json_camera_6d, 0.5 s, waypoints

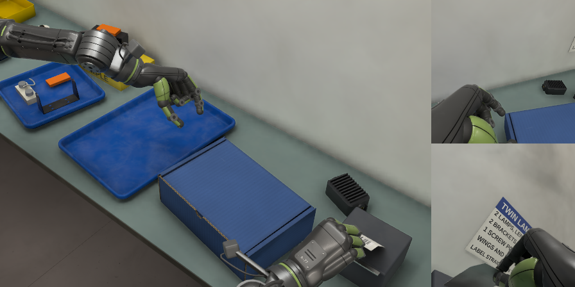R 229 158 949, 71 4 70, 43 -81 -39, 0, tips 15 39 124, 17 49 125, 6 45 63, -10 41 57, -22 41 52. L -57 -57 1150, 44 87 23, -69 49 -53, 23, tips 15 -22 125, 15 -78 126, 6 -43 74, -10 -40 66, -22 -39 60. Base. Camera 913, 1 -73 -68
{"right": {"position": [0.229, 0.158, 0.949], "rotation": [-0.554, -0.579, 0.599, 0.432, -0.814, -0.387], "gripper": 0.000, "thumb": [0.015, 0.039, 0.124], "index": [0.017, 0.049, 0.125], "middle": [0.006, 0.045, 0.063], "ring": [-0.010, 0.041, 0.057], "little": [-0.022, 0.041, 0.052]}, "left": {"position": [-0.057, -0.057, 1.150], "rotation": [0.574, -0.073, -0.816, -0.690, 0.494, -0.529], "gripper": 0.023, "thumb": [0.015, -0.022, 0.125], "index": [0.015, -0.078, 0.126], "middle": [0.006, -0.043, 0.074], "ring": [-0.010, -0.040, 0.066], "little": [-0.022, -0.039, 0.060]}, "base": [0.000, 0.000, 0.000]}

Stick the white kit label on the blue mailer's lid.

{"right": {"position": [0.158, 0.096, 0.964], "rotation": [-0.512, -0.591, 0.624, 0.465, -0.801, -0.377], "gripper": 0.000, "thumb": [0.017, 0.050, 0.120], "index": [0.019, 0.043, 0.122], "middle": [0.006, 0.045, 0.063], "ring": [-0.010, 0.043, 0.056], "little": [-0.021, 0.041, 0.051]}, "left": {"position": [-0.057, -0.057, 1.150], "rotation": [0.574, -0.073, -0.816, -0.690, 0.494, -0.529], "gripper": 0.008, "thumb": [0.016, -0.033, 0.123], "index": [0.016, -0.061, 0.124], "middle": [0.006, -0.043, 0.074], "ring": [-0.010, -0.041, 0.065], "little": [-0.022, -0.039, 0.059]}, "base": [0.000, 0.000, 0.000]}
